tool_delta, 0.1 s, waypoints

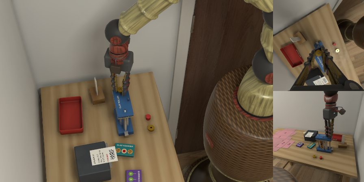R -54 1197 970, 0 100 0, 97 0 -25, 23. Camera 1359, 0 78 62, 100 0 0

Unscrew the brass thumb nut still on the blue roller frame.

R501500499499499463492
